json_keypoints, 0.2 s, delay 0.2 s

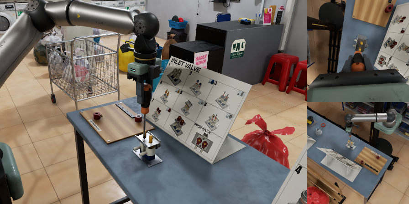R -165 -493 228, 0 0 -100, 33 -94 0, 32. Base. Camera -825 -73 582, 74 -51 -43, -56 -83 3
{"arm": {"points": [-164.9, -493.4, 348.2, -173.4, -468.8, 228.3, -156.3, -517.4, 228.1]}, "base": [0.0, 0.0, 0.000]}

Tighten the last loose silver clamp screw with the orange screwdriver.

{"arm": {"points": [-165.1, -491.8, 348.7, -186.6, -485.0, 228.6, -142.5, -498.3, 228.8]}, "base": [-0.1, 0.0, 0.000]}
